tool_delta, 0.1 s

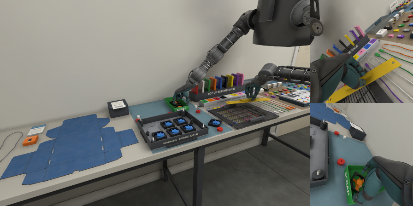R 141 448 1040, -1 100 3, -92 -2 39, 47, tips 13 4 124, 15 87 125, 7 45 63, -10 43 56. L 587 427 1013, 0 100 3, 12 3 -99, 7, tips 14 -35 124, 23 -57 125, 6 -58 125, -10 -43 56. Base. Camera 1292, -2 38 92, 100 6 0

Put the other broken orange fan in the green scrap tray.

R521473464500500486498t501501500i500499500m500499502r500499503 L499500500500500500493t502486496i499509497m500506497r500500500
